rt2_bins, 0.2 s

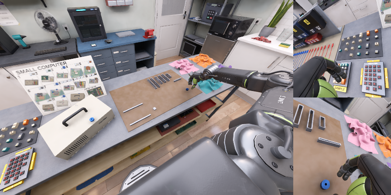R 448 -632 56, 0 0 -100, 89 -46 0, 36, tips 15 22 124, 24 72 125, 7 73 125, -10 40 66, -21 39 60. L 345 467 219, 0 0 -100, -82 -57 0, 39, tips 15 -20 124, 23 -74 126, 6 -74 125, -10 -40 66, -21 -39 60. Base. Head -28 48. Camera 90 -38 572, 59 -31 -74, -47 -88 0

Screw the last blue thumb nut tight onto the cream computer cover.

0 128 129 129 128 128 128 160 128 128 128 128 128 128 128 128 128 128 128 128 128 128 128 128 128 128 128 128 128 150 128 128 128 128 128 128 128 128 128 128 128 128 128 128 128 128 128 128 128 128
